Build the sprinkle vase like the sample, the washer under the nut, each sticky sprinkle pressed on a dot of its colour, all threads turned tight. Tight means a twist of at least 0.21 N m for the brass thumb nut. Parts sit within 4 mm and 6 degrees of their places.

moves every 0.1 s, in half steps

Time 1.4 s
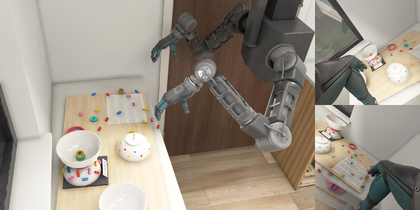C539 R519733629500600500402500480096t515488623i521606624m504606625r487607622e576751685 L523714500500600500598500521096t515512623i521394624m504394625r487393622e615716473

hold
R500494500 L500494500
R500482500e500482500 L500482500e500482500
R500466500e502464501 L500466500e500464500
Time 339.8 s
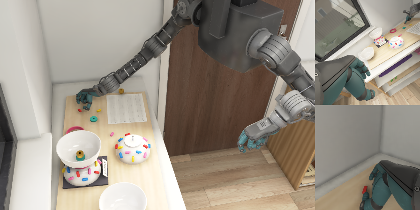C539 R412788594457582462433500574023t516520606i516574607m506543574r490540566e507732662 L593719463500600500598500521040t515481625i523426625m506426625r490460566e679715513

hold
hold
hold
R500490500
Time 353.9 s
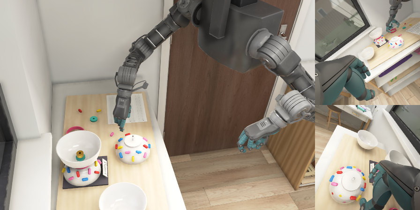C539 R475757530505598520473521406039t515509615i515585616m506543574r490540566e488722632 L593719463500600500598500521040t515481625i523426625m506426625r490460566e679715513

R548516462473452501500
R540522470472456502500
R525526481480472501500
R514526490488486499500
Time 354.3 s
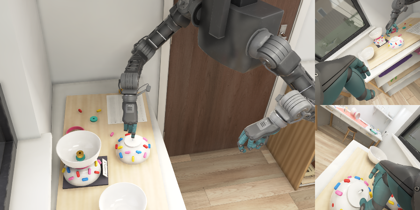C539 R483762523500600503503503400039t515509615i515585616m506543574r490540566e491725634 L593719463500600500598500521040t515481625i523426625m506426625r490460566e679715513

R506518495
hold
R500500500500500500500
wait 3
Ri500501501m500500501
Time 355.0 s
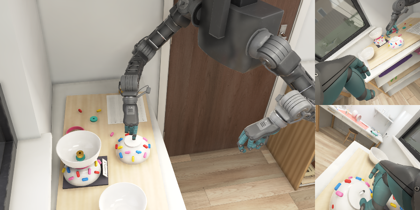C539 R484764522500600501506501400039t515509615i515585616m506543574r490540566e492726634 L593719463500600500598500521040t515481625i523426625m506426625r490460566e679715513

Rt501495504i501506506m499501512
Rt501488508i504514509m498514535
Rt497483507i505514507m499537546
Rt500485503i506510503m501557536
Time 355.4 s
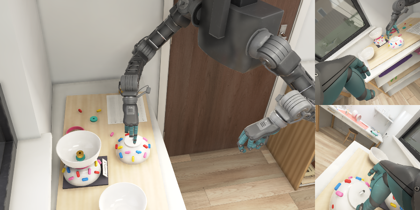C539 R484764522500600501506501400075t514494624i519601625m504567618r490540566e492726634 L593719463500600500598500521040t515481625i523426625m506426625r490460566e679715513

Rt502491500i505505500m502542517
Rt501496499i503504499m501527502
Rm500511499
Rt499499500
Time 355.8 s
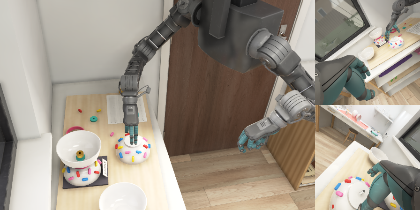C539 R484764522500600501506501400096t515488623i523606624m506605626r490540566e492726634 L593719463500600500598500521040t515481625i523426625m506426625r490460566e679715513

hold
hold
hold
R499520502500498500500t500506502i501499501
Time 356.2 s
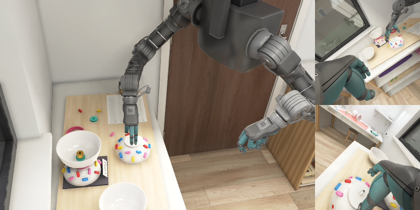C539 R484764522500600501506501400096t515488623i523606624m506606626r490540566e492726634 L593719463500600500598500521040t515481625i523426625m506426625r490460566e679715513

R495540504497496501500t500511503i500497501m500497500r500500498
R498548503497496501500t500501501i500499501m500499500r500500501
R499542502t500504501i500496501m500495500r500500499
R498530499t500498500i500497501m500497500r500500501
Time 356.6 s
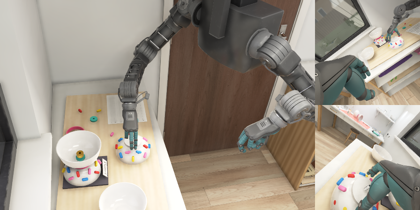C539 R483773523500600500508500400094t515493625i523602625m506603626r490540566e494727635 L593719463500600500598500521040t515481625i523426625m506426625r490460566e679715513

R498520499t500503501m500499500
R500510500t500504501i500501500m501500500r500500498
Rr500500497
Rm500499500r500500497
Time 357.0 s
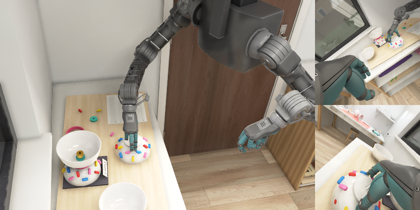C539 R483776523500600500508500400088t515497626i523600626m507602626r490540564e494728635 L593719463500600500598500521040t515481625i523426625m506426625r490460566e679715513

Rr500500497
Rr500500497
hold
Rt500498498i500499499m500496499r500500505
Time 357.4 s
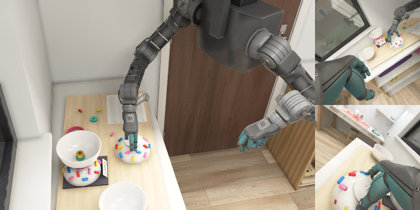C539 R483775523500600500508500400087t515498626i523600626m506601626r490540560e494728635 L593719463500600500598500521040t515481625i523426625m506426625r490460566e679715513

hold
Rt499499499i500498499m500495500
Rt499503500i500496500m500494501
Rt500505500i500495500m500494500
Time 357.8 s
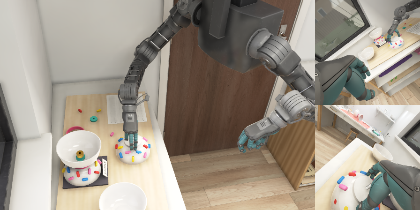C539 R483775523500600500508500400080t515499625i523596626m506593625r490540566e494728635 L593719463500600500598500521040t515481625i523426625m506426625r490460566e679715513

Rt500504500i500495500m500495500
Rt500503500i500496500m500495500
R500500500t500498500i501495500m500495500
Ri501495500m501500500
Ri500495500m500501500
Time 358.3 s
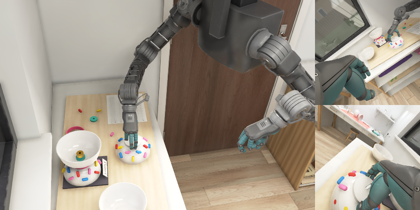C539 R483775523500600499508500400075t515499625i524590625m506590625r490540566e494728635 L593719463500600500598500521040t515481625i523426625m506426625r490460566e679715513

Rt500506501i500498500m500497500
Rt501517500i499494500m500491499r500500498
Rt501526499i499488500m500487498r500500497
Rt501527499i499487500m500487498
R500498500t501527498i499485499m500485498r500500497
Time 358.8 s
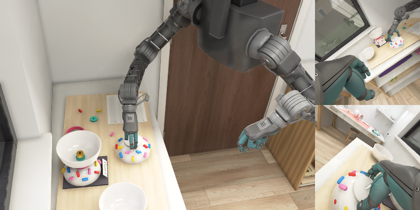C539 R483775523500600500508500400071t515502625i524588625m506589625r490540563e494728635 L593719463500600500598500521040t515481625i523426625m506426625r490460566e679715513

R500496500r500500497
R500496500500510500500
R500494500500526500500i499486500r500500497
R500494500500548500500
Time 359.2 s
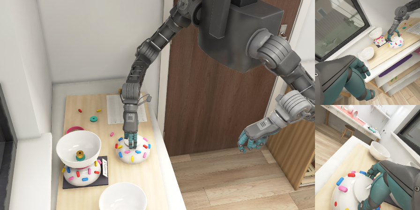C539 R484775523500600500499500400071t513502624i525587625m507589625r490541560e496729636 L593719463500600500598500521040t515481625i523426625m506426625r490460566e679715513

R498494499500570500500
R498494499500582500500t505527499m499485498r500501498
R497496498500586500500
R497496498502588501500e560528459
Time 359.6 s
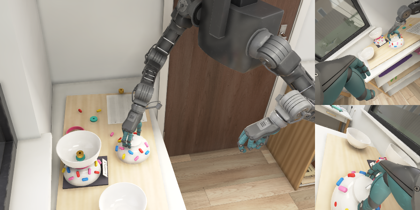C539 R484775523500600500446500416071t513502624i525587626m507589625r490541557e507736634 L593719463500600500598500521040t515481625i523426625m506426625r490460566e679715513

R498496499503588499500t506528498r500501499e545516449
R501496498503580499500e526504448
R499498497502566501500
R498500499502544501500
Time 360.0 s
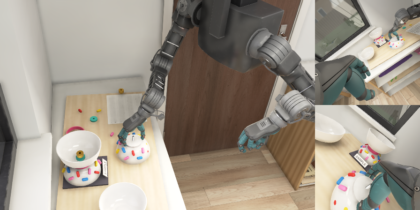C539 R484775522499600500407499462071t515502625i525587626m507588625r490542556e515738624 L593719463500600500598500521040t515481625i523426625m506426625r490460566e679715513

R500500500501520498500
R499500502501506498500
hold
hold
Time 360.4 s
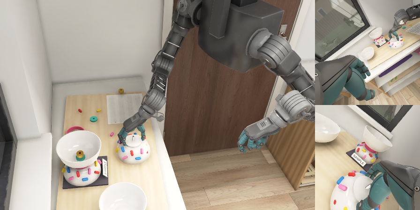C539 R484775522499600500406499467071t516502625i525587626m507588625r490542556e517739622 L593719463500600500598500521040t515481625i523426625m506426625r490460566e679715513

R500498500t501514500i499493500m499493499
R500496500t499500500i501500500m501500500
Rt499498500i500502500m500503500
R498492499t499497500i500504500m500505500
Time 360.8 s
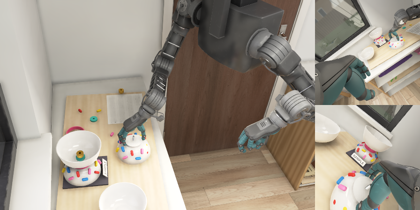C539 R484775523500600500406500467075t516499624i525589626m507589625r490542556e517739622 L593719463500600500598500521040t515481625i523426625m506426625r490460566e679715513

R500478500t499492500i500513500m500512500r500499502
R500466500t499491499i499509500m500511500r500499505
R500454500t500496500i499507500r500498506
R500450500r500499506
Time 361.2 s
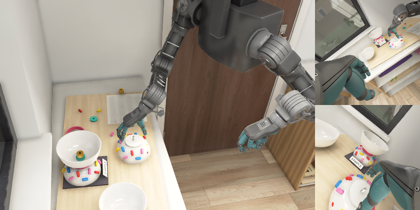C539 R484767522500600500406500467095t515491624i524601626m507601625r490540562e516738620 L593719463500600500598500521040t515481625i523426625m506426625r490460566e679715513

R500468500r500499505
Rt500501500
hold
hold
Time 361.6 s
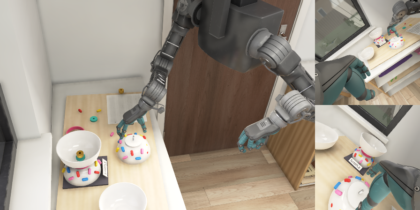C539 R484764522500600500406500467094t516492624i524601626m507602625r490540566e515738620 L593719463500600500598500521040t515481625i523426625m506426625r490460566e679715513

R500500500
Ri499501499m499493500
Rt500498500i496502499m498475494
Rt499497499i493504498m498452475
Rt500496499i493506498m500453455
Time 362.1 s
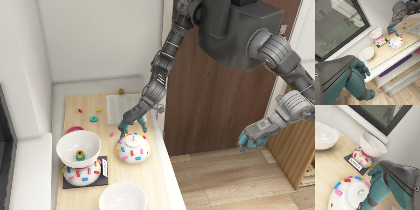C539 R484764522500600500406500467076t515490624i518601626m504561609r490540566e515738620 L593719463500600500598500521040t515481625i523426625m506426625r490460566e679715513

Rm502472462
hold
Rm500498493
Rm500499494
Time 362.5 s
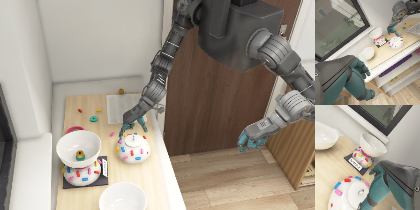C539 R484764522500600500406500467072t515488623i515605624m506544578r490540566e515738620 L593719463500600500598500521040t515481625i523426625m506426625r490460566e679715513

hold
hold
hold
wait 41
R497476505500504500500t500508502i500486502e489494498
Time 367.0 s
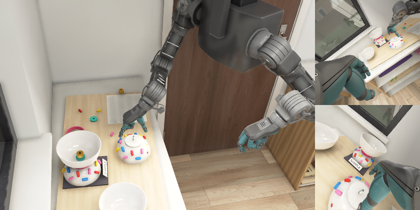C539 R484764523500600501405500467071t515488623i515605624m506543574r490540566e515738620 L593719463500600500598500521040t515481625i523426625m506426625r490460566e679715513

R490458515500510500500t500512501i500483498
R467468541501524503500t500512501i500485496
R452494566502540501500t500510498i500487485
R446526579500546500500t500510493i501489485
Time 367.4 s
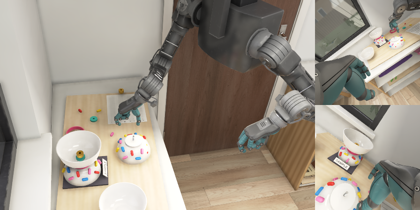C539 R476759533499600500401499489043t515503624i515581615m506543574r490540566e514737622 L593719463500600500598500521040t515481625i523426625m506426625r490460566e679715513

R444552578499546502500t500512485i501490489
R443570575501544503500t500510484i501491496e507510539
R448578569501540503500t501511489i501493499
R458588558502536501500t501511496i501495500
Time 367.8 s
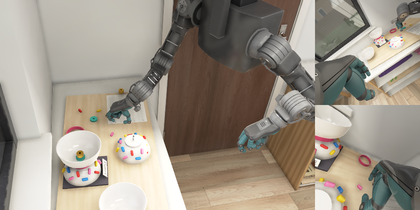C539 R464774549498600501402498520023t516518607i517570608m506543574r490540566e516740630 L593719463500600500598500521040t515481625i523426625m506426625r490460566e679715513

R468592546502532501500t501510499i501495500
R482572526499520502500t500501499i500499499
R490544510499510502500t500502498i501495498m500500498r500501498
R496520502t500501500i500498500m500500501r500500501
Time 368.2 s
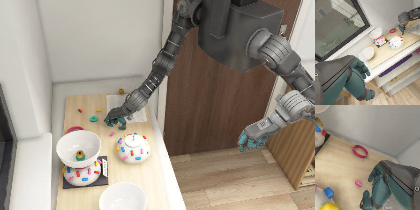C539 R461788554498600501406498533015t517524606i518566606m506543573r490540565e519741631 L593719463500600500598500521040t515481625i523426625m506426625r490460566e679715513

Rt501503500m500500501r500500501
Rt500503501i499501501
Rt501505498i501495498m500500499r500500499
Rt500502500i500500501m500501500r499500500
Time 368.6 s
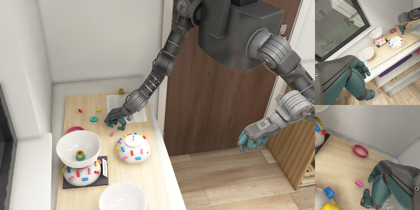C539 R461788554498600501406498533009t517529606i518564607m506543574r490540566e519741631 L593719463500600500598500521040t515481625i523426625m506426625r490460566e679715513

Rt500503499i500496499m500500499r500500499
Rt500499501i499502501m500500501r500500501
R500498500
hold
Ri500501500
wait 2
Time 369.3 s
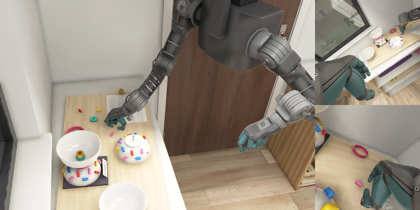C539 R461788554498600501406498533011t517528606i518566608m506543574r490540567e519741631 L593719463500600500598500521040t515481625i523426625m506426625r490460566e679715513

R488514489
R478526480501500498500
R479530481
R488528489
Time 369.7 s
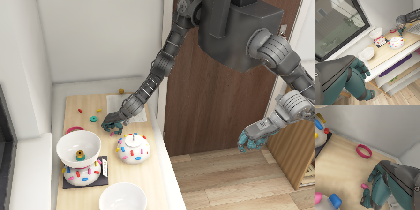C539 R457792551498600501406498533011t517528606i518566608m506543574r490540567e518740627 L593719463500600500598500521040t515481625i523426625m506426625r490460566e679715513

R497524498
R498516499e493498500
R498508499e488496504
Re489496505
